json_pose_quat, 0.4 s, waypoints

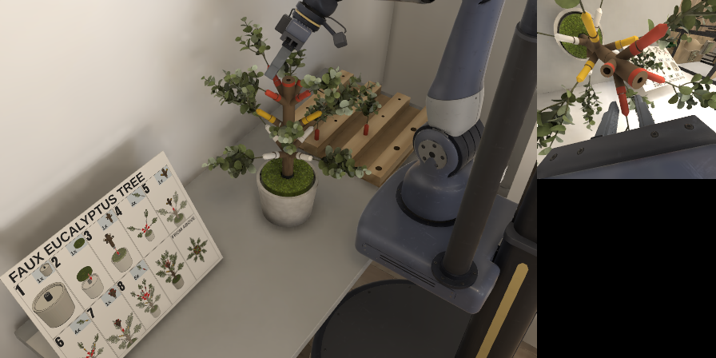R 441 84 399, 26 58 -78, -43 79 44, 30. Base. Camera -218 965 1173, 43 -56 -71, -80 -60 -1
{"arm": {"position": [0.441, 0.084, 0.399], "rotation": [0.191, -0.176, 0.926, 0.275], "gripper": 0.030}, "base": [0.000, 0.000, 0.000]}

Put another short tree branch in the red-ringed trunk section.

{"arm": {"position": [0.433, 0.059, 0.433], "rotation": [0.192, -0.176, 0.926, 0.275], "gripper": 0.070}}
